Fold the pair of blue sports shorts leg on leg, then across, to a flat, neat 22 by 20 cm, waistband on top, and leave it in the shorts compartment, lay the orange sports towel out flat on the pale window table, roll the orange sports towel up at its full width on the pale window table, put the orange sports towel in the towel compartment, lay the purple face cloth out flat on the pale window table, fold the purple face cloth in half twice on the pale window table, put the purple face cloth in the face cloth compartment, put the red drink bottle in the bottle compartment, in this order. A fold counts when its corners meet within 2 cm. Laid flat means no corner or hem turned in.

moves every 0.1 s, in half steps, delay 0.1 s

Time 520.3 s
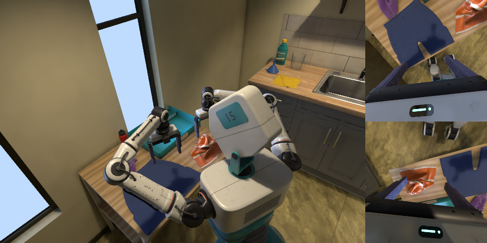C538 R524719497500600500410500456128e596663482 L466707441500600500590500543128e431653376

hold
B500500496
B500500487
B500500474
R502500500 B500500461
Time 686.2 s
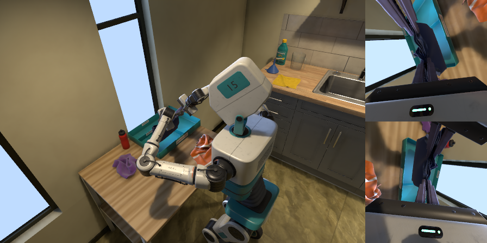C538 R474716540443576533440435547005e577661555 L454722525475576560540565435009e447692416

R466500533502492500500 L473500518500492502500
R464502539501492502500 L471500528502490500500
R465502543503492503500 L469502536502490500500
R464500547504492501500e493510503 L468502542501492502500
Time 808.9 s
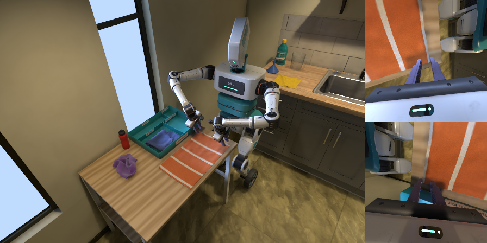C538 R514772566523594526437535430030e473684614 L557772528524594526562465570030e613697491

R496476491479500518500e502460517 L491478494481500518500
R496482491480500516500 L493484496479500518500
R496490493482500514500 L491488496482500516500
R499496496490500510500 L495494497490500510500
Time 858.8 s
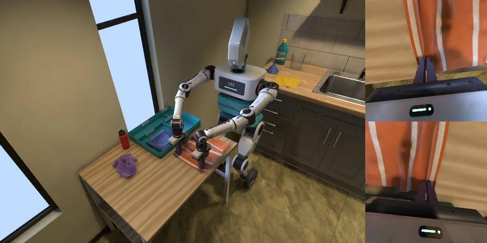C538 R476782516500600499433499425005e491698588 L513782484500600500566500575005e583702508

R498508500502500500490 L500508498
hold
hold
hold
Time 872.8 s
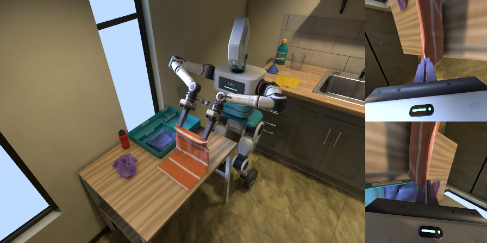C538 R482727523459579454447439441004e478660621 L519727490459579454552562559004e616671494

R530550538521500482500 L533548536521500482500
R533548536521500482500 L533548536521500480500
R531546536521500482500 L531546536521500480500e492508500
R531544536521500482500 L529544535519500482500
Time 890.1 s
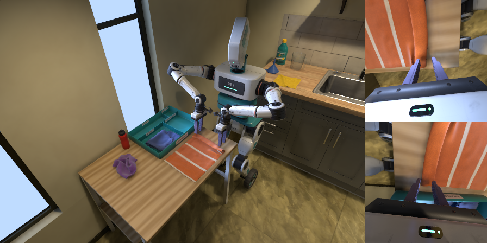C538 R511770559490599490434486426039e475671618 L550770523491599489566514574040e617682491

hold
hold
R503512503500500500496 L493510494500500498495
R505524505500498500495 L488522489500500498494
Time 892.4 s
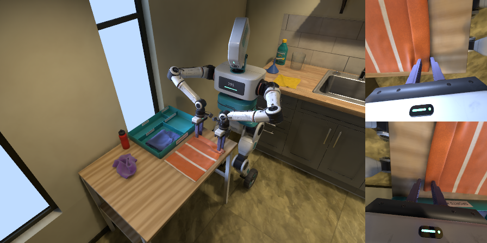C538 R512781560491599489435486426034e474677615 L548781522490599490566514574030e614688491

R498504500
R500504500
R500504500500500500496 L500506500500500498495
R499504498
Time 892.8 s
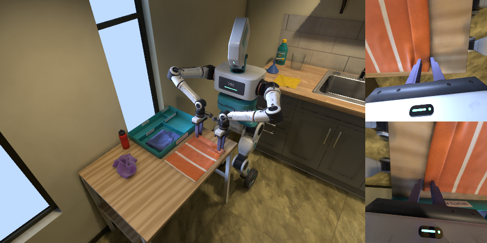C538 R512781560491599489435486426025e474677615 L548781522490599490566514574025e614688491

R499504498500500500495 L499504498500500500495
R497504497 L497504495
R497504497502500499496 L497504495500500498495
R495504495 L495504495
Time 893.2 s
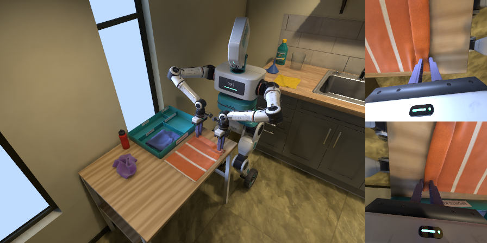C538 R512781559491599489435485426018e474677615 L547781521490599489566514574017e614689491

R495504497500500500491 L497506495500500500492
R495504497500500500491 L497506495502500500492
R495506497500500500494 L497504493502500500495
R493506494500500500494 L494506490500500500495
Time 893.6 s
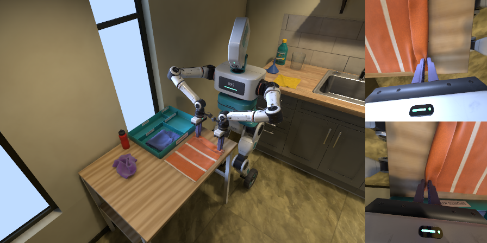C538 R511781558491599489435486426011e474677615 L547781521491599490566514574010e614689491

R491504494 L494506490
hold
hold
hold
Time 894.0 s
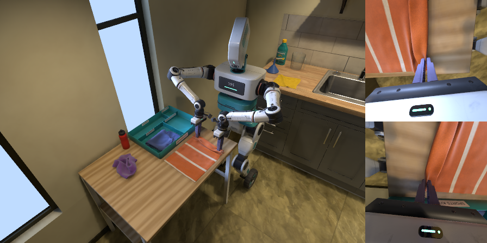C538 R511781557491599489435486426007e474678615 L546781520490599490566514574007e614689491

R498496501507500496500 L507498504506498493500
R500488502514502491500 L515490514511498488500
R501484504517502490500 L521486517513500487500
R504484509515500487500 L521486517515500487490
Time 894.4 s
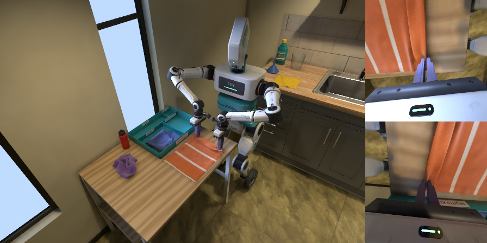C538 R510779558496600496434494426006e474677615 L548779522496600495566506575006e613688491

R506486512516500485500 L519488517518500486500
R507490512518500484500 L518490519519500482500
R510492517520500484500 L518492519519500480500
R516492520522500483500 L520494519519500480500
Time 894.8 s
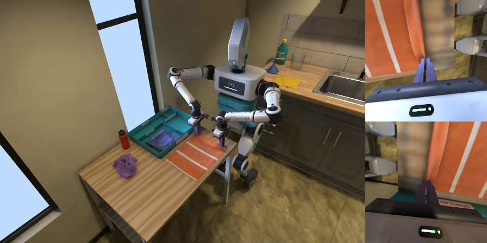C538 R512776560508599508434511426006e474679615 L552776526508599509566488574005e614689491

R516492520522500483500 L519494517521500480500
R514494520522500483500 L515494514521500480500
R509496514523500481500 L511494507521500480500
R503496507523500481500 L506494501521500480500e471512510
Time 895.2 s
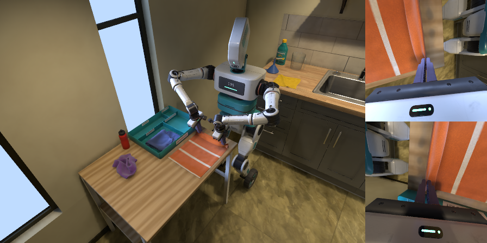C538 R516774564521595525437533430006e474683613 L555775529522594524562467571004e611692492

R496496499522500483500 L501496496521500478500
R493494496522498483500 L496496491521500480500
R489496493522498483500e522524460 L494496490521500480500
R488500491522500483500 L493500488519502480500
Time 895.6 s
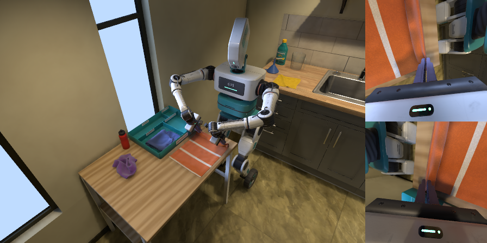C538 R515773564535585540444553436006e476689607 L555773529535585540556447564004e605696494

R485502486522500483500 L488504483519502480500
R483504484521500482500 L486504480519500482500
R488504489512500491500 L493504488511500488500
R496502499504498499500 L499502496
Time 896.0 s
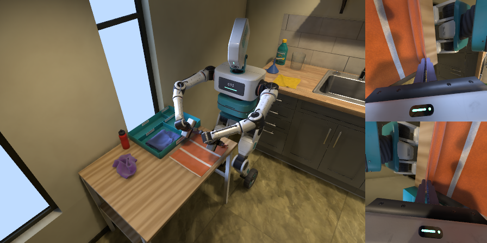C538 R513773560546572551452569446006e483697597 L552773525545572552548431554004e594703500

hold
R498502501
hold
hold
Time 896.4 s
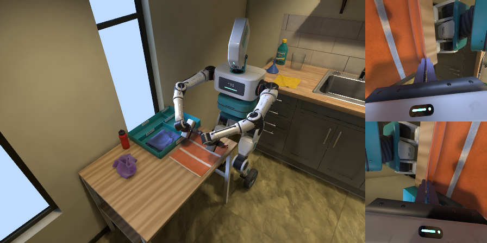C538 R512773560546572552453570446006e484699596 L552774525546572552547431554004e592704501

hold
R491502494 L496500493
R487502487 L489502485
R483504486 L488504483
R483506486 L488504483
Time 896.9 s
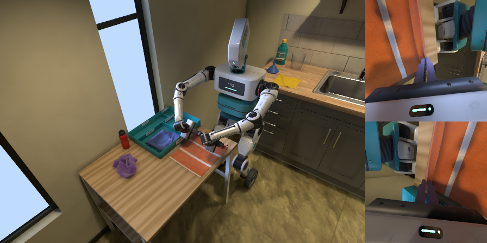C538 R511773559546572552452570446006e485699594 L551774524546572552547430554004e591705502

R483506486 L486506482500502500500
R483508484500500502500 L486506482
R485508484 L488508483498500500500
R487510487499500504500 L490510483496500501500
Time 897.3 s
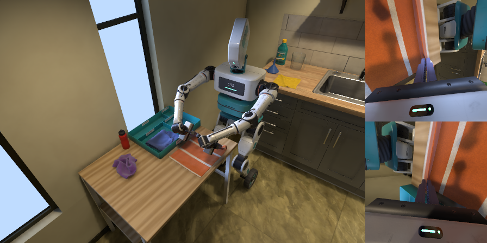C538 R508775555546572552452569446006e489702590 L547775520546572552548430553004e586706506

R486512489 L491512486
R490514491 L492514490
R498516500 L498516500
R505514505 L505514505e504500499
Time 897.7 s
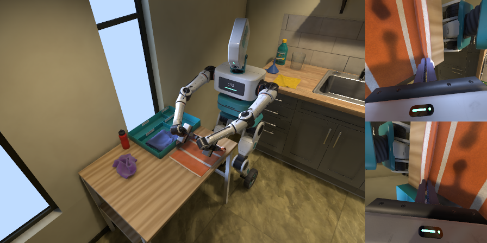C538 R505777553545573551451569446006e493705587 L545777518546573551548431555004e582708509

R503508505 L505508505e505496497
hold
hold
R500502500
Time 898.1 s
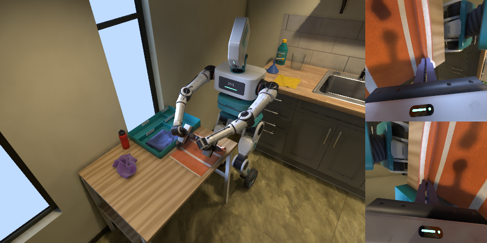C538 R506779553545573552451568446006e493705587 L546778519546573551548431555004e582708509

R500502500500500500508 L502504500500500500510
R500498500 L500500498
R498494500500500500518 L500496498500500500520
R498494500 L500496498
R498494500 L500496500
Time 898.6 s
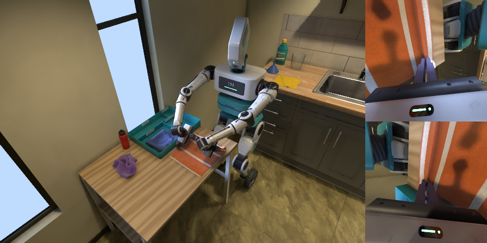C538 R506778553545573552451569446008e493705587 L546778518546573552548431554014e582708509

R500496498 L498496500
hold
hold
hold
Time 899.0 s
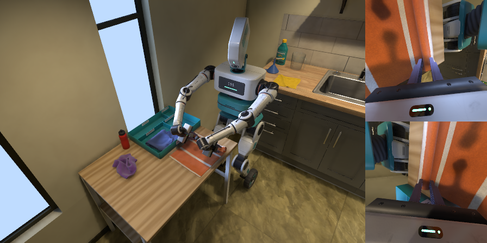C538 R506777553545573552451569446024e492705588 L545777518546573551548431555024e582708509

R495496495490498508504 L495496495490502508504
R491490488480498516508 L490492491480502516508
R492484490477500519500 L490486491477500519500
R496484493477500519511 L493484494479498522511
